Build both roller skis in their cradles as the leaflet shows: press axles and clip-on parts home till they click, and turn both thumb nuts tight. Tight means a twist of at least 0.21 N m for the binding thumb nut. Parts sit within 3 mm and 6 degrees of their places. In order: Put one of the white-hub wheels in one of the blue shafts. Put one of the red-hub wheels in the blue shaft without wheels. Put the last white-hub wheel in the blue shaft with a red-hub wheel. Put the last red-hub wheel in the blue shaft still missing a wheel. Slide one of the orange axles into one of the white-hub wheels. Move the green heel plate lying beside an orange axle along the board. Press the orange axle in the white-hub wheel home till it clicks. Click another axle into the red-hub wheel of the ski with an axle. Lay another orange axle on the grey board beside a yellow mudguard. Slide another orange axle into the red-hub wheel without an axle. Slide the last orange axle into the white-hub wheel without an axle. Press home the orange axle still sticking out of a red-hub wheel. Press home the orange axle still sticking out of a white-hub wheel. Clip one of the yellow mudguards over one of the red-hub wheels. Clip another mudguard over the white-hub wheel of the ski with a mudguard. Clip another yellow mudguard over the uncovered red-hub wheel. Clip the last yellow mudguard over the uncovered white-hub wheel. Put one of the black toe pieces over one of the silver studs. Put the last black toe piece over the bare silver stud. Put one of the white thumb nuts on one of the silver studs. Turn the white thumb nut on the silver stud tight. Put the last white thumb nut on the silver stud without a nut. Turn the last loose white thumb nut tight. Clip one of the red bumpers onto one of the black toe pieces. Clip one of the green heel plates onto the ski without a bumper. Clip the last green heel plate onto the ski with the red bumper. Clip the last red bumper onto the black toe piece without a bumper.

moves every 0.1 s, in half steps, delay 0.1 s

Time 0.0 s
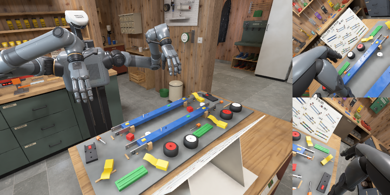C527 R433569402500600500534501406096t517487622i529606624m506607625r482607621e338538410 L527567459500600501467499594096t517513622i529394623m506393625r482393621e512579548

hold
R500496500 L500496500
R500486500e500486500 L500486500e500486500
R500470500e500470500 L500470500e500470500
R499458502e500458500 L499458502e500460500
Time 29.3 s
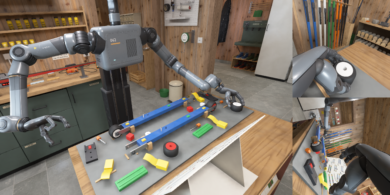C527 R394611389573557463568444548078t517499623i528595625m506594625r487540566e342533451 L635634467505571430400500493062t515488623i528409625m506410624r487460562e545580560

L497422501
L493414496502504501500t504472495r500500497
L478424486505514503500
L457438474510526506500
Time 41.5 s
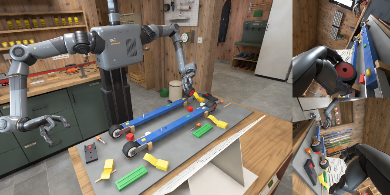C527 R393611389573557463568444548078t517499623i528595625m506594625r487540566e342533451 L567613492510570430564550559063t517494624i527414625m506415625r487458557e553525589

L526512556483510486500
L517514528
L507516508497500498500
L502512501t501472497r500499499
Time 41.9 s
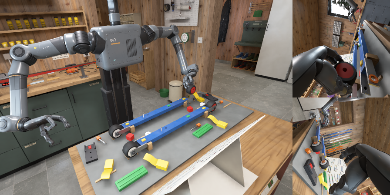C527 R394611389573557463568444548078t517499623i528595625m506594625r487540566e342533451 L571616502510561422571550549063t517494624i527414625m506415625r487458557e551528591

hold
hold
L500506504499498497500
L497514505
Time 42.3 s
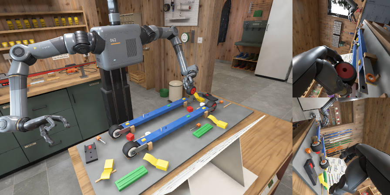C527 R393611389573557463568444548078t517499623i528595625m506594625r487540566e342532451 L571617502511561421571550549063t517494624i527414625m506415625r486457556e551530592

L498518503499498497500
L499518502
L499524502
L500528500
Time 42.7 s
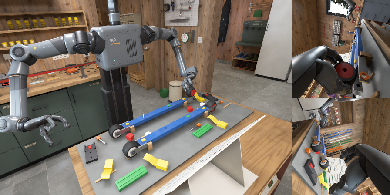C527 R393611389573557463568444548078t517499623i528595625m506594625r487540566e342532451 L571621503513560421571550549063t517494624i527414625m506415625r486457556e549534592

L500532500
L500530500
L500526500
L502524501
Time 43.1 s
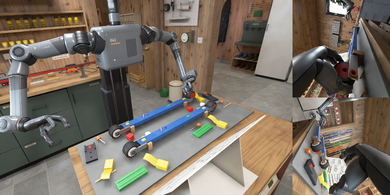C527 R394611389573557463568444548078t517499623i528595625m506594625r487540566e342532451 L571628502512560421572550549063t517494624i527414625m506415625r486457556e549541592

L499518502
L499512502
L500506500
L500502500
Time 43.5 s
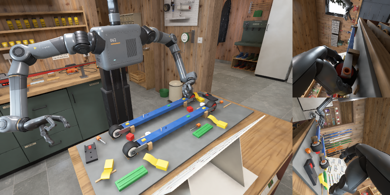C527 R394611389573557463568444548078t517499623i528595625m506594625r487540566e342532451 L571632503513560421572550549063t517494624i527414625m506415625r486457556e548544591

hold
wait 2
Rt500498500i500502500m500495499
Rt500495500i501505500m500474491
Rt500491499i501508500m500459475
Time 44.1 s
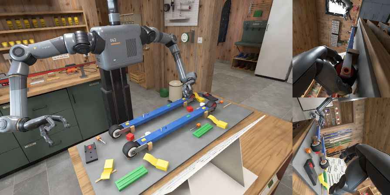C527 R393611389573557463568444548079t517498623i528596625m506592624r487540566e342532451 L571632502513560421571550549063t517494624i527414625m506415625r486457556e548545591

Rt500490498i501508499m500458461
Rm500474460
Ri500502499
Rt500498500
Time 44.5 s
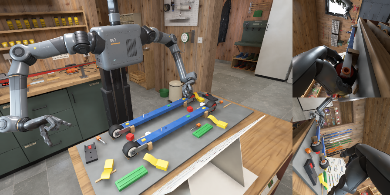C527 R393611389573557463568444548068t517488622i529602625m506545582r487540566e342533451 L571632502513560421571550549063t517494624i527414625m506415625r486457556e548545591

Rm500499496
hold
R500498500t500511502i500498500 Lt501482499i500509500m500508499
R500492500t500512502i499493500 Lt500496500i500502500m500502500
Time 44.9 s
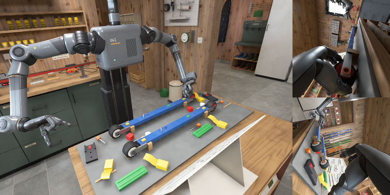C527 R393611389573557463568444548069t517487622i529601625m506544575r487540566e342532451 L571632503513560421571550549063t517494624i527414625m506415625r486457556e548545591

R502488501500494500500i499491500 L502498501t500501500i500499500m500499500
R505492503501482503500t500510500i499492499 L502496501t500501500i500498500m500498500
R510498503502468508500t500511500i499493499 L502492501t500501500i500498500m500498500
R517500502501448514500t500510500i499490500 L503488502t500502500i500497500m500497500
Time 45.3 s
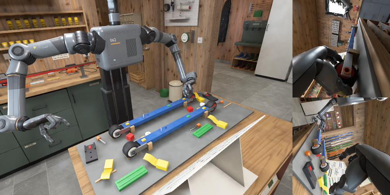C527 R394609390575558470564445553049t517502624i528590625m506544575r487540566e342531449 L571631503513560421571550549067t517497624i527412625m506413625r486457556e548545591

R522502505501434519500t500512500i499489500 L509480505t500506500i501494500m500492500r500501502
R526502507500426521500t500511500i499489500 L517466511t500506500r500501505
R527504508497424521500t500504500i500495500 L520456509500498500500t500505500r500501506
R528504511496424520500t500505499i499493499m500500499r500500499 L516458491504490500500t500501500i500498500r500501505
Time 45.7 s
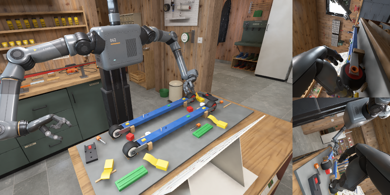C527 R399610393573568507538452579029t517515624i526578625m506544575r487540566e349534437 L574626504513561421571549550079t516503624i528407625m506406625r487458559e549540592

R530504512493422521500t500498500i500497500m500501500r500500501 L509464464512480502500t500498500r500501505
R532506513489422519500t500502500 L498472421521464507500r500501504
R532506513489424517500t500503500i500496500r500500501 L489478391528452511500r500501503
R530506512488430514500t501514498i499486497m500500498r500500498 L486484385531450515500r500501502
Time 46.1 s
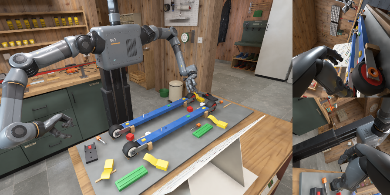C527 R405612397550578537495460591027t517516624i526574625m506544575r487540567e358540425 L576619493525570433558545568079t517501624i528405625m506405625r487459565e549532593

R529506514485434510500t500502500i500501500m500499500r500500499e537492461 L486486389530450516500
R530508516484432509500e538480460 L489488384528448520500e457652479
R531506517482430508500i501508501r500500501e540476461 L491488376526446523500
R533508518481426505500i500503500e541478463 L494492366524442527500
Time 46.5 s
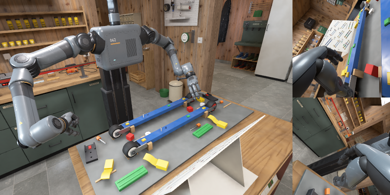C527 R410614400522586547452468582021t517520623i526573625m506543575r487540566e366539416 L573617470534586462522532592079t517501624i528405625m506405625r487460567e542551593

R531512517480424503500e538478468 L490496362524442531500
R531512519482424499500e536478472 L489500359520442534500
R528512520481426497500 L488504361516442534500
R529512523481426494500 L489508366511444534500
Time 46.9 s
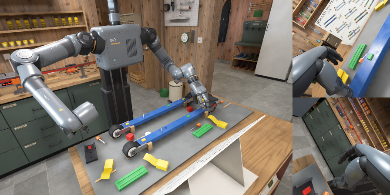C527 R416617404497592539415477548023t517519624i526574625m506543575r487540567e374534409 L571617442523597490476515596079t517501624i528405625m506405625r487460567e539584563

R528512524483424490500 L490510373507446533500
R526514523485424490500 L490520403503458527500
R526514523486424488500 L492530436502474517500
R525516525487426486500 L495542468501486507500
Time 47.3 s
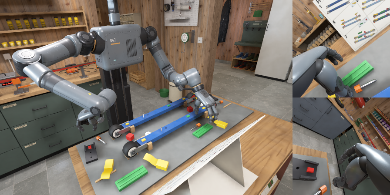C527 R421620408487597521401487496023t517519624i526574625m506543575r487540567e378534407 L568621419502600501443501582079t517501624i528405625m506405625r487460567e535591528

R523514524489428483500 L500548488
R519516520493438484500 L499542497
R514518512495454488500 L498528499
R508528507497472494500 L498514499
